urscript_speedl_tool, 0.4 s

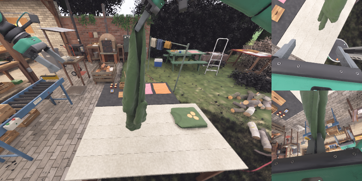R 12 13 466, -57 80 20, -33 1 -95, 3. L -360 152 415, 53 82 22, 39 -1 -92, 110. Base. Head -2 36. Camera 921, 0 59 81, 100 0 0

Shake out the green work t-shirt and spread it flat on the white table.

speedl(in_tool([-0.016, 0.002, -0.023, 0.00, 0.00, 0.00]), a=5) # right
rq_move(255) # right
speedl(in_tool([0.016, 0.003, -0.023, 0.00, 0.00, 0.00]), a=5) # left
rq_move(0) # left
set_base([0.000, 0.000, 0.000])
set_head([0.00, 0.00])
